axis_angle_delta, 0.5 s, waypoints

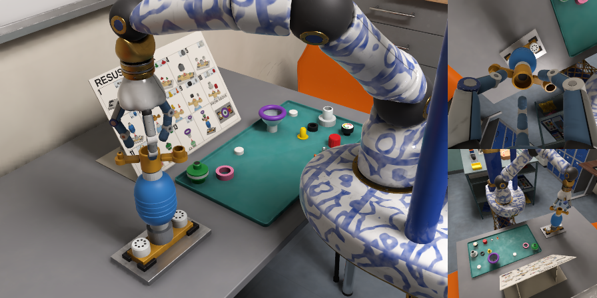R 429 328 281, 0 0 -100, -89 -46 0, 59, tips 0 -38 147, 33 19 147, -32 19 147. Base. Camera -248 896 833, 54 -64 -55, -78 -63 -3

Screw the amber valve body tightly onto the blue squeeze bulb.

position: -0.1 0.0 0.1; rotation: 0.00 0.00 1.00 57.0; gripper: 5.9; thumb: 0.0 0.0 0.0; index: 0.1 0.0 0.0; middle: 0.0 0.0 0.0
base: 0.0 0.0 0.0
